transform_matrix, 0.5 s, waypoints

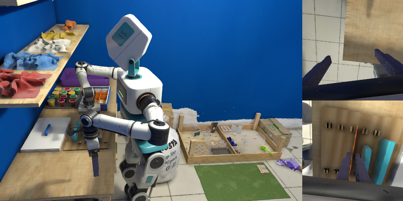R 333 -74 77, 0 0 -100, 97 -25 0, 14. L 380 350 162, 0 0 -100, 0 -100 0, 128. Base. Camera 462 1201 956, -35 -81 -47, -93 37 5
right matrix: 0.251 0.968 -0.001 0.333 0.968 -0.251 -0.002 -0.074 -0.003 0.000 -1.000 0.077; gripper: 0.014
left matrix: 1.000 0.001 0.001 0.380 0.001 -1.000 -0.001 0.350 0.001 0.001 -1.000 0.162; gripper: 0.128
base: 0.000 0.000 0.000

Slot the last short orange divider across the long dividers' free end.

right matrix: 0.252 0.968 0.000 0.333 0.968 -0.252 -0.002 -0.075 -0.002 0.000 -1.000 0.042
